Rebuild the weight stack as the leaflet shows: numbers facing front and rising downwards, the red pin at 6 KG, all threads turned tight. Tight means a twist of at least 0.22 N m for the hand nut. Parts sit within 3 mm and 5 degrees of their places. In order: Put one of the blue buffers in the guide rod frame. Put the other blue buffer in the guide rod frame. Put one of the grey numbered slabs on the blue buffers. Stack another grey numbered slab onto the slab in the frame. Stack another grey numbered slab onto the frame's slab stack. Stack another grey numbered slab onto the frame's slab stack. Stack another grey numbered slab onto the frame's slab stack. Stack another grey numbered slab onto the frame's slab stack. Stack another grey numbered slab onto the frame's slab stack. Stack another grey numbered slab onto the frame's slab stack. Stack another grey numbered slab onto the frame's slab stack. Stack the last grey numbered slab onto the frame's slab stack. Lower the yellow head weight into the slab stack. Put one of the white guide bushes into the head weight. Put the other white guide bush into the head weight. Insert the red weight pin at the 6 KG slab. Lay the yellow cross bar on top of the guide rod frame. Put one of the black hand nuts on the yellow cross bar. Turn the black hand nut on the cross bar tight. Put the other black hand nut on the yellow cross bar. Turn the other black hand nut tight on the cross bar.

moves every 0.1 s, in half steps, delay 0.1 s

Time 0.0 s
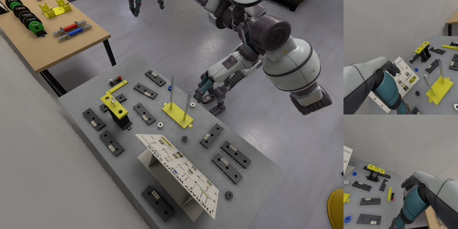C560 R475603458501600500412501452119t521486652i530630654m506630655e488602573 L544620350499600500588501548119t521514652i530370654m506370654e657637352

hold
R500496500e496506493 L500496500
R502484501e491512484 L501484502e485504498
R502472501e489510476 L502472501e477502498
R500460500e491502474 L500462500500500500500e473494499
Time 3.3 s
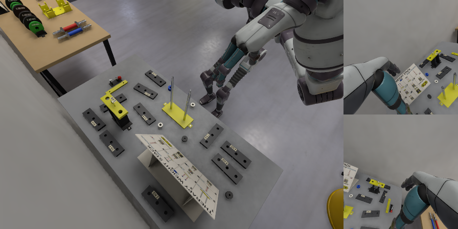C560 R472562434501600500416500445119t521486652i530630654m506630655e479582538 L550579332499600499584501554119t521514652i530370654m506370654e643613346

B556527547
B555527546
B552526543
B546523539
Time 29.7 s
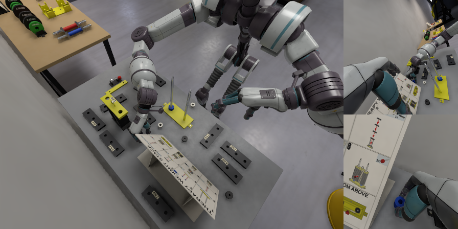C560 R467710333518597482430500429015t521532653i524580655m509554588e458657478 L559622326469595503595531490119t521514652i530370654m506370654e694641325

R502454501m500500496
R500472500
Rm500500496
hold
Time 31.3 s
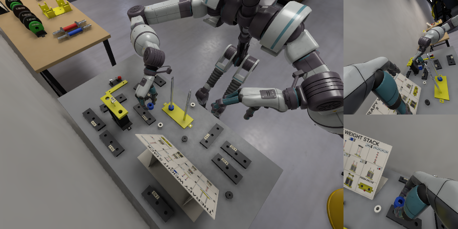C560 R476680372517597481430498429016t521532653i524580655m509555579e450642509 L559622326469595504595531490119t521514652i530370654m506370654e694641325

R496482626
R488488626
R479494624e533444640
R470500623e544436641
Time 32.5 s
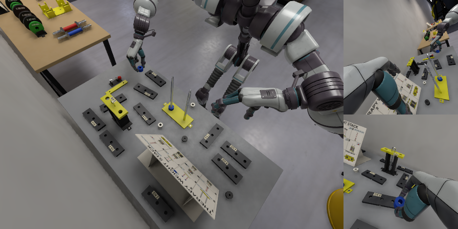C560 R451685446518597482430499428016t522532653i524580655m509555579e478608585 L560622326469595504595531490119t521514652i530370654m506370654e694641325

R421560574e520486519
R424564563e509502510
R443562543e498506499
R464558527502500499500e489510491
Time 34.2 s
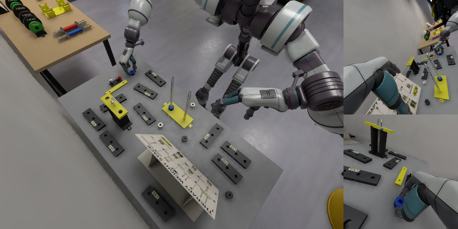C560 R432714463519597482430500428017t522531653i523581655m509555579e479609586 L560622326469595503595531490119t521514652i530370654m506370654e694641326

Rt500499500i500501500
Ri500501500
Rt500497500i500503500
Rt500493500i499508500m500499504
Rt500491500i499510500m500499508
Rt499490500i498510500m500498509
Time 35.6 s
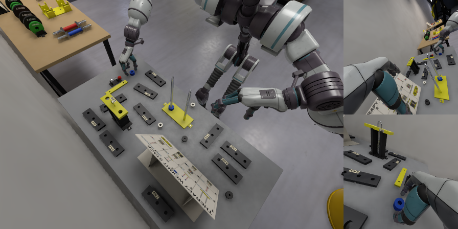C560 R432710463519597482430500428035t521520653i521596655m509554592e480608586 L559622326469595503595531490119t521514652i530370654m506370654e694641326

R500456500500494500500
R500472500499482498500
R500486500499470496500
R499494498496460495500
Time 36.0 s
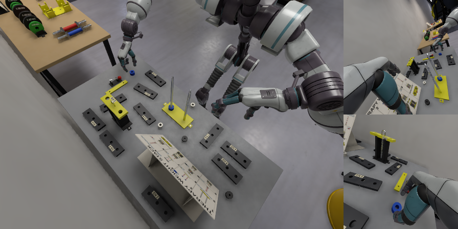C560 R432702463520597484437500422035t521520653i521596655m509554592e482605588 L560622326469595503595531490119t521514652i530370654m506370654e694641326

R499494496496456495500
R500494494496454495500
R504496493498444494500
R506496492500434492500
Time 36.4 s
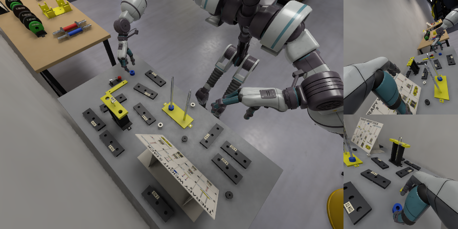C560 R433701463528596490466500406035t521520653i521596655m509554592e479608585 L560622326469595503595531490119t521514652i530370654m506370654e694641326

R507496488499428490500
R507498488501428489500
R509502489504428491500
R511502489504428493500
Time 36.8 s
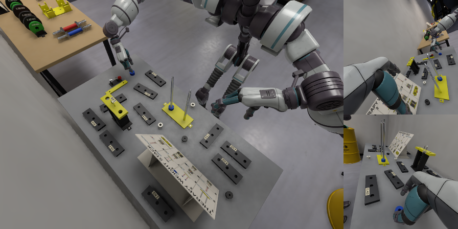C560 R435700461534594505518499402035t521520653i521596655m509554592e470617574 L559622326469595503595531490119t521514652i530370654m506370654e694640326

R511502489506428492500e450544410
R511502489509428493500
R513504486509428493500
R513504488510428493500
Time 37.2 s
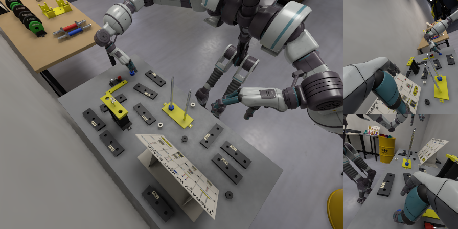C560 R437700460530592524565499424035t521520653i521596655m509554592e460627557 L559622326470595503595531490119t521514652i530370654m506370654e694641325

R514506490511428495500
R516506489512428497500
R516506489510426499500e477516419
R516506489511426501500e479500427
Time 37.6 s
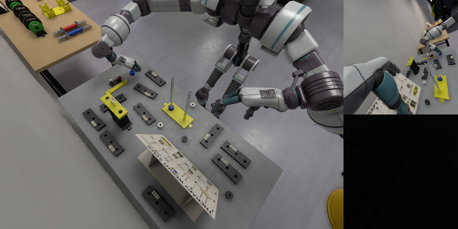C560 R440701459515590541595499468035t521520653i521596655m509554592e454634539 L559622326470595503595531490119t521514652i530370654m506370654e694641325

R516504491513428501500e479478431
R517506493513428503500e478462438
R513506496511428503500e480450443
R513508496509428504500e484446450
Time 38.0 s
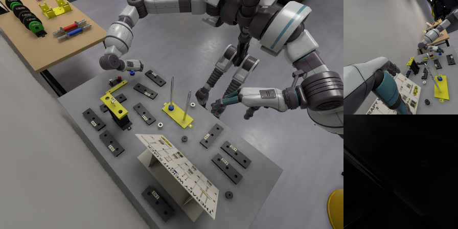C560 R442702457490587548598500521035t521520653i521596655m509554592e450630526 L559622326470595503595531490119t521514652i530370654m506370654e694641325

R512508499507428504500e488450456
R511510501508430506500e491458461
R509512502508434506500e492450465
R505510503506438507500e494444464
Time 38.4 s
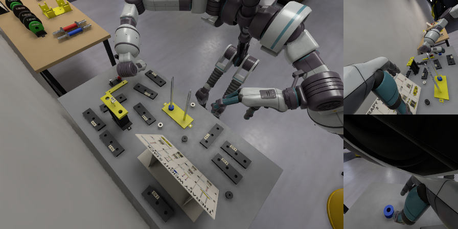C560 R443704457464584540574500567035t521520653i521596655m509554592e447620516 L560622326469595503595531490119t521514652i530370654m506370654e694641325

R501508504504452505500e497458480
R499506504503468503500
R499506502502484501500
R500502500501494502500
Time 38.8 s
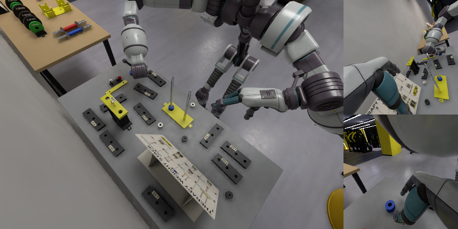C560 R443706458451582529550499587035t521520653i521596655m509554592e446612512 L560622326469595504595531490119t521514652i530370654m506370654e694641325

hold
hold
hold
R480508510
R459520518
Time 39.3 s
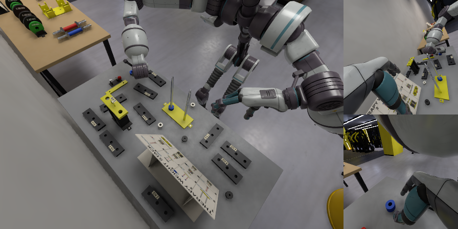C560 R443706457450582528549500587035t521520653i521596655m509554592e446612512 L560622326469595503595531490119t521514652i530370654m506370654e694641325

R460528520
R471530516
R482526511
R488520508
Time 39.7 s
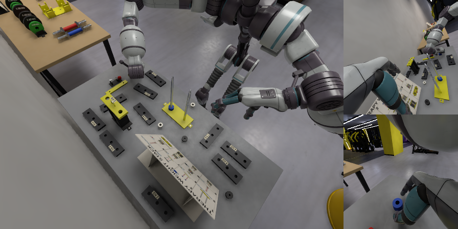C560 R436711461450582528549500587035t521520653i521596655m509554592e447614514 L559622326469595503595531490119t521514652i530370654m506370654e694641325

hold
R498504501
Rt500502500i500498500
Rt500505500i500494500
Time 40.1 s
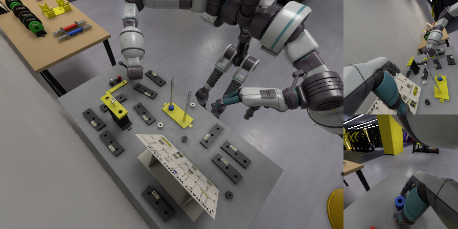C560 R434714462450582528549500587035t521520653i521596655m509554592e447615515 L560622326469595503595531490119t521514652i530370654m506370654e694641325

hold
Rt500504500i501494500m500500501
Rt500504500i501494500
Ri501494500
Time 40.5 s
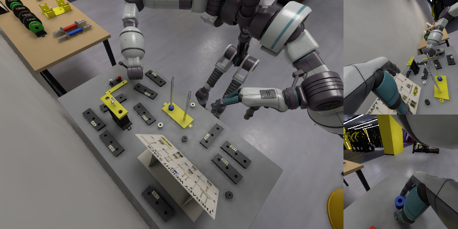C560 R434714462450582528549500587027t521525653i522589655m509554593e447615515 L560622326469595503595531490119t521514652i530370654m506370654e694641325

Rt500504500i500494500
Rt500504500i500494500
Rt500504500i501494500
Rt500504500i501494500
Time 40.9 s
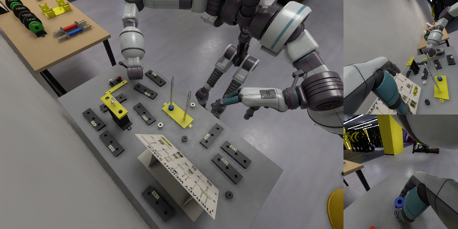C560 R434714462450582528549500587019t521529653i523582655m509554593e447615515 L559622326469595503595531490119t521514652i530370654m506370654e694641325

Ri500496499m500500499
Rt501508498i501492497m500500496
R500496500t501512497i502488496
R500476500i502489497m500500496e500484508
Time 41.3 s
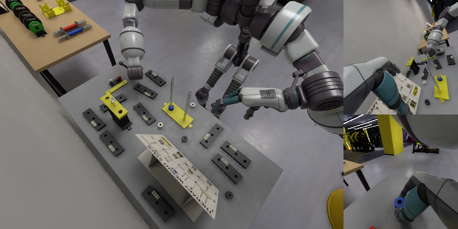C560 R434714462450582528549500587017t521530653i523580655m509554591e447615515 L560622326469595503595531490119t521514652i530370654m506370654e694641325

R500454500t501512498i502488498m500500496e501476510
R502448499i501488497m500500496e501476512
R502456499m500500496e501482512
R500472500e501486510
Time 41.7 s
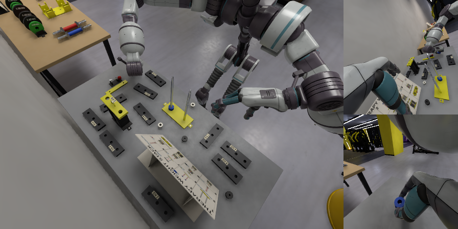C560 R434705462450582528549500587016t521530653i523580655m509554586e447611517 L560622326469595503595531490119t521514652i530370654m506370654e694641325

Rm500500496
R498500501
Rt502512497m500500496
R502498499
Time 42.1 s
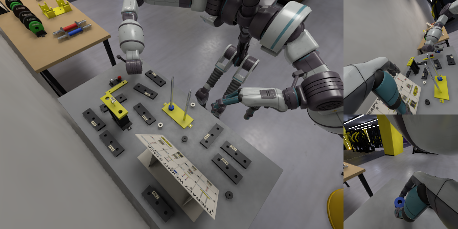C560 R434703462450582528549500587017t521530653i523580655m509554581e447610518 L559622326469595503595531490119t521514652i530370654m506370654e694641325

R516488500i502489497m500501498
R534476497
R560464491e499468490
R581456486e499460473
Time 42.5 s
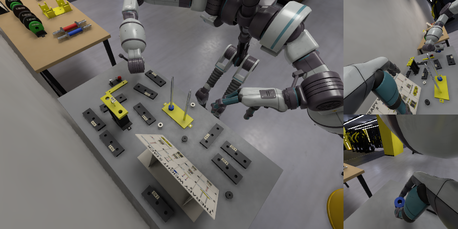C560 R439699461450582528549500587017t521531653i524580655m509555579e447609518 L559622326469595503595531490119t521514652i530370654m506370654e694641325

R595448475e498458463
R603448469501504498500e498452449
R604446463499522498500e501460437
R600446455499540498500e501476444
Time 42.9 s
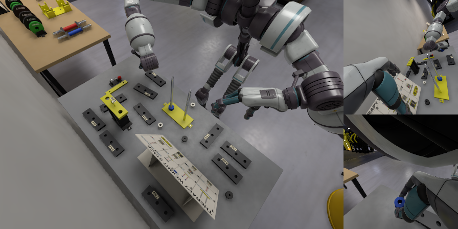C560 R460688456450582529550501586017t521531653i524580655m509555579e447599511 L560622326470595503595531490119t521514652i530370654m506370654e694641325

R593446447501554498500e500482448
R590450444501560498500t503512498e501488452
R586444436499564498500e502484464
R582442431499566496500e504480470
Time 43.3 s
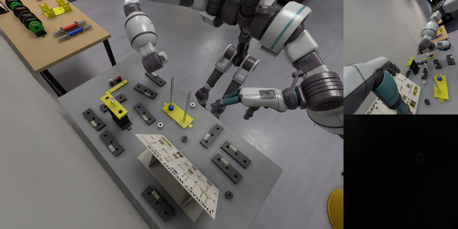C560 R481677446464581545579501561017t521531653i524580655m509555579e447595499 L559622326470595503595531490119t521514652i530370654m506370654e694641325

R579444428499568496500e502484479
R575446425499570498500e501496489
R569446420499570498500e498500501
R564446418497570497500e503490503
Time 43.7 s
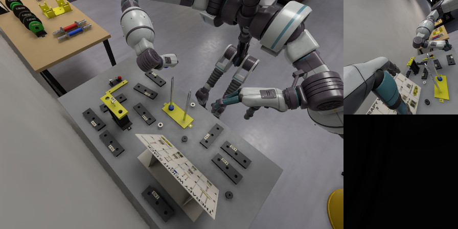C560 R499664431490581557599501516017t522531653i524580655m509555579e448591494 L560622326469595503595531490119t521514652i530370654m506370654e694641325

R559446413497570497500e502484508
R553446408497570497500e503480510
R550448405497568497500e504480505
R545448402498564499500e500496506
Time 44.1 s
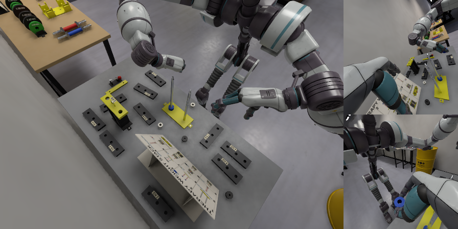C560 R513653412518582555594501467017t522531653i524580655m509555579e449587493 L559622326469595503595531490119t521514652i530370654m506370654e694641325

R538450400498560499500e498514499
R533452395498552499500e498518484
R530454392498534499500e501520452
R527456389498516499500e509512421
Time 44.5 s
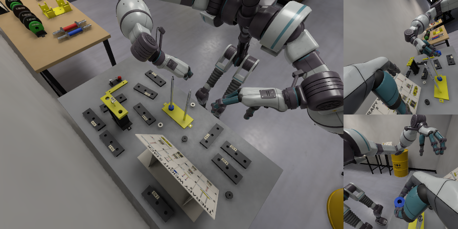C560 R522642390537582544575501434017t522531653i524580655m509555579e449588490 L559622326469595503595531490119t521514652i530370654m506370654e694641325

R519464391e512522409 Le500504500
R514470401498504499500e515522415
R508484425e515510436
R503494451
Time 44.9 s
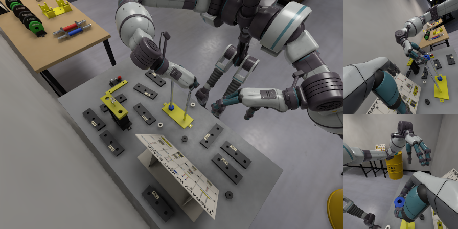C560 R526635368540581542572501430017t522531653i524580655m509555579e452591472 L560622325470595503595531490119t521514652i530370654m506370654e694641325

R499498475
R500500492498500501500
hold
hold
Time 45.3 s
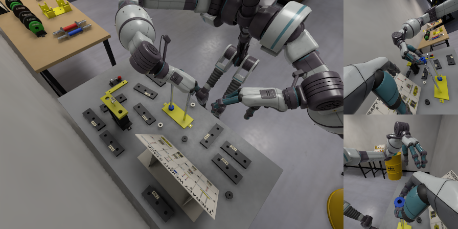C560 R526634364540582541572500430017t522531653i524580655m509555579e453591466 L559622326469595503595531490119t521514652i530370654m506370654e694641325

hold
hold
R502512501
R504524501
R502532501
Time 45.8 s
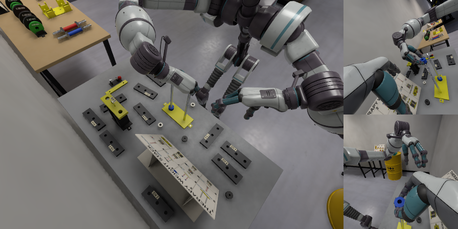C560 R527636364540582541572500430017t522531653i524580655m509555579e453592466 L560622326469595503595531490119t521514652i530370654m506370654e694641325

R500530500e498512501
R500526500e499506502
R500520500
R500516500
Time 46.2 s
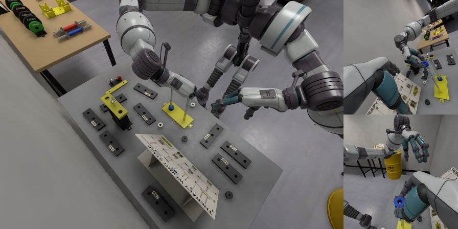C560 R527642364540582541572500430017t523531653i524580655m509555579e453595466 L559622326469595503595531490119t521514652i530370654m506370654e694641325

R501520502
R500516500
hold
R502500499
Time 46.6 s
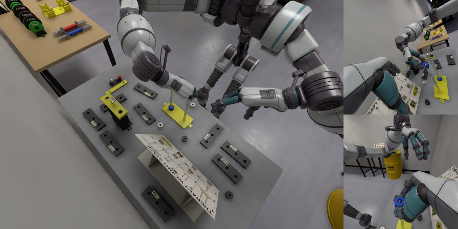C560 R526645364540582541572500430017t523530653i524580655m509555579e453596466 L559622326469595503595531490119t521514652i530370654m506370654e694641325

hold
hold
hold
hold
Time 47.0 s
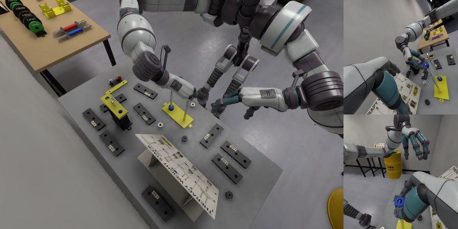C560 R527645364540582541572500430017t523530653i524579655m509555579e453596466 L559622326469595503595531490119t521514652i530370654m506370654e694641325

R502528499
R502558499e498526499
R502578499e498536494
R501582498e500538492
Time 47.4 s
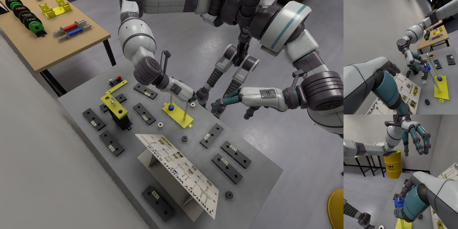C560 R527652364540582541572500430017t522530653i524579655m509555579e452599466 L559622326469595503595531490119t521514652i530370654m506370654e694641325

R502586499e499540496
R502588499e500542494
R502588499e501544496
R502586499e504544491
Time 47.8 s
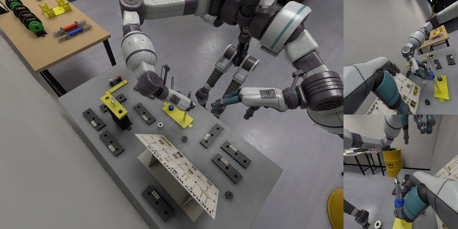C560 R527670364540582541572500430017t522529653i524578654m509555579e452608464 L559622326469595503595531490119t521514652i530370654m506370654e694641325

R502588499e504544493
R502588499e504544493
R502588499e505544495
R502586499e507544490
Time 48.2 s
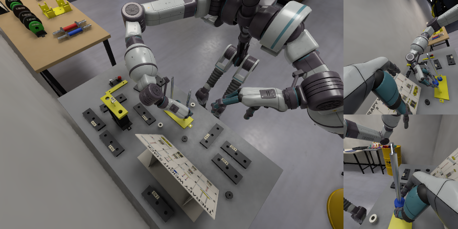C560 R527689364540582541572500430017t522529653i524578654m509555579e453617463 L559622326469595503595531490119t521514652i530370654m506370654e694641325

R502582499e508542492
R502578499e508542492
R502564499e508534492
R502548499
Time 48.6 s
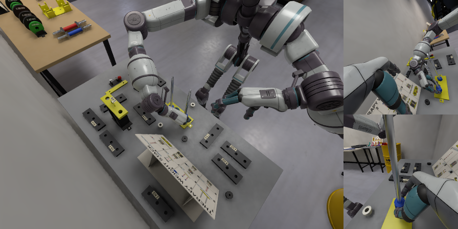C560 R527705364540582541572500430017t522529653i524578654m509555579e455627461 L559622326469595503595531490119t521514652i530370654m506370654e694641325

R502536499
R502530499i501491498
R502516499
hold
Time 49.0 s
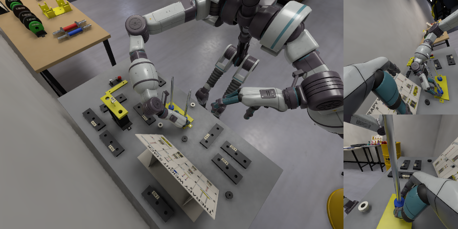C560 R527711364540582541572500430017t524529653i524578654m509555579e456631460 L559622326469595503595531490119t521514652i530370654m506370654e694641325

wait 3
R502506501
R502504501t499510498i500494498
Rt500503499i500498499
Rt501500500i501500500
Rt500499500i500501500
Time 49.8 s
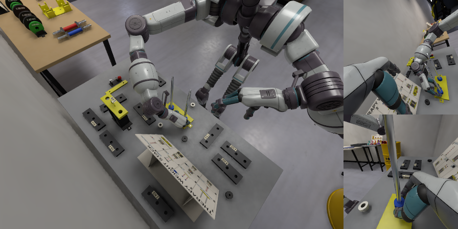C560 R527711364540582541572500430018t524529653i523578654m509555579e456631460 L559622326469595503595531490119t521514652i530370654m506370654e694641325

hold
R501502502t500499500i500501500
Rt500497500i500504500
Rt499494500i499511500m500499504
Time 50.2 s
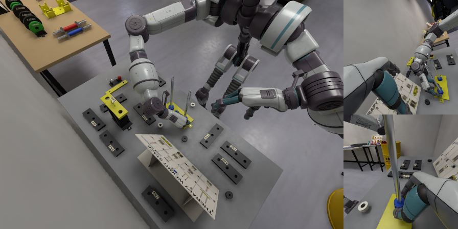C560 R527711364540582541572500430020t524527653i524579654m509555579e456631460 L560622326469595503595531490119t521514652i530370654m506370654e694641325

Rt498491500i498515500m500500507
Rt496492500i497515500m500500507
Rt496494500i497511500m500500508
Rt496497500m499500507
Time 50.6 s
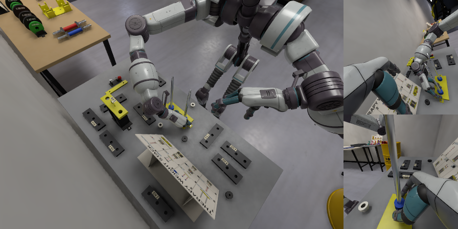C560 R527711364540582541572500430034t523520653i522593654m509555585e456631460 L560622326469595503595531490119t521514652i530370654m506370654e694641325

Rt498502500i500502500m499500506
Rt499508500i501494500m500500502
Rt499513499i502489500m500500496
Rt499515498i502487499
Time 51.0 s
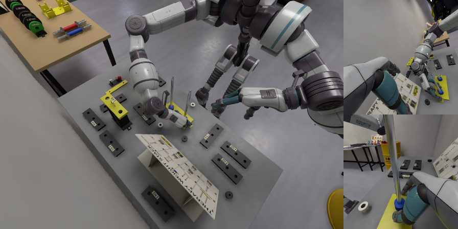C560 R527711364540582541572500430036t523520653i521598654m508554593e456631460 L560622326469595503595531490119t521514652i530370654m506370654e694641325

Rm500500496
Rm500500496
R498498501t499505499i501492499m500500496
R489478491t498504499i500494499m500500496
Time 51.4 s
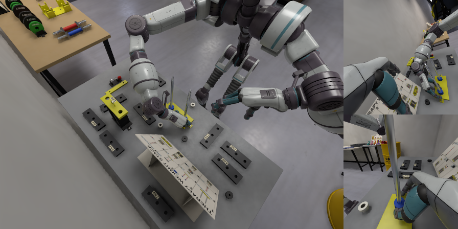C560 R527711364540582541571500430026t523528653i522593655m508555587e456631460 L560622326469595503595531490119t521514652i530370654m506370654e694641325

R477450477t499501500i500496500m500500496e499470490
R470420469t499494501i499503501m500500508e498454486
R472408468m500499509e498452486
R479422477m500501508e499462490
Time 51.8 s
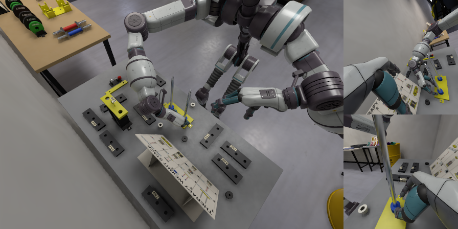C560 R523702360540582541572500430023t522529653i522590655m508554584e456626459 L559622326469595503595531490119t521514652i530370654m506370654e694641325

R486442485i500501500m500500503e500472494
R492470494
Rm500500501
hold
